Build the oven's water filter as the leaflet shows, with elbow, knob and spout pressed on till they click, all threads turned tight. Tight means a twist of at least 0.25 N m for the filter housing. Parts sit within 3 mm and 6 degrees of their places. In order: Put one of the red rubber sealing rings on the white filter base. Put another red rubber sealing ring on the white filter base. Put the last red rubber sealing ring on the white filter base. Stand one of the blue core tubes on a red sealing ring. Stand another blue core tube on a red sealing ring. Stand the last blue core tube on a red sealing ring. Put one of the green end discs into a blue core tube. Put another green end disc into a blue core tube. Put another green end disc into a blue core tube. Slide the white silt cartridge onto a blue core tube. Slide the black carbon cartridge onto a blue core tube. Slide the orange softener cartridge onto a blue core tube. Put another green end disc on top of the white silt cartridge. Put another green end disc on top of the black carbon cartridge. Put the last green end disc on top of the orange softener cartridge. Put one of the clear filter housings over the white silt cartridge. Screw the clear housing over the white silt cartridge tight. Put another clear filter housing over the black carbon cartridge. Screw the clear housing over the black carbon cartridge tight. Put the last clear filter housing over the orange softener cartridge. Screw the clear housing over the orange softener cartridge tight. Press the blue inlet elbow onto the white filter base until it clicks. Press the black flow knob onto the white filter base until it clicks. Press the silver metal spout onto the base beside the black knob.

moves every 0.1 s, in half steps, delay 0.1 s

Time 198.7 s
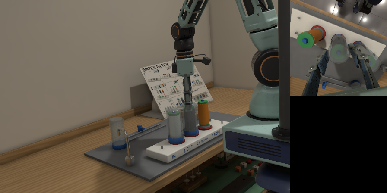C513 R534583551500600500483500402057e567455495

R500500500500508500500
R500500500500512500500
R500500500500512500500
hold
hold
R497500500500504500510
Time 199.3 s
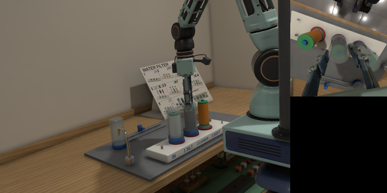C513 R534583551500600500479500402057e567455494

hold
hold
hold
R501496501500502500500
R501478501
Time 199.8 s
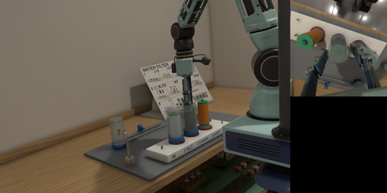C513 R534583551500600500477500403067e567455494

R499456499
R487444499500494500500
R475448501500484500500
R452464506500466500500
R432482507500448500500
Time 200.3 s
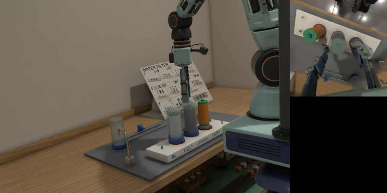C513 R530571551500600500485500401067e573454492

R422498506499434499500
R425508506500428500503
R430512507500424500500
R431510505500422500500
R434510505500422500500
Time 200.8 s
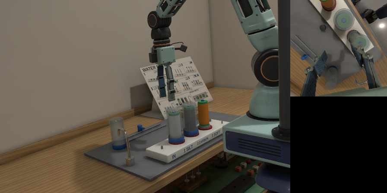C513 R510572553501600500548499413070e558458496

R437510505500422503500
R439510505500422503500
R437510505500420500500
R435510504500418500503
R435510507500420503500
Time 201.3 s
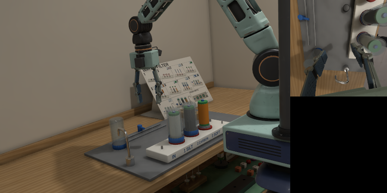C513 R492574554501600500595499469070e547464502

R437510505500422503500
R432512507500422500500
R430512507500426500500
R428512506500430500500
R434510505501442501500
